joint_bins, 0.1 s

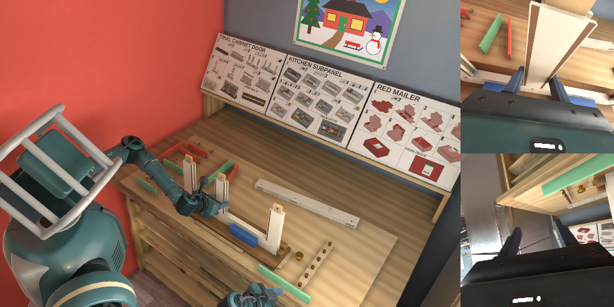R joints 55 64 -76 121 11 -58 78, 533 -260 166, 85 0 -53, 0 100 0, 66. L joints 73 41 -100 109 13 -87 106, 552 222 139, 77 35 -53, 41 -91 0, 49. Torso joints 432. Base. Camera 101 -708 1154, 37 70 -61, 89 -45 3

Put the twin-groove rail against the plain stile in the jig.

134 120 127 117 145 130 113 63 128 128 128 130 128 126 128 154 128 128 128 128
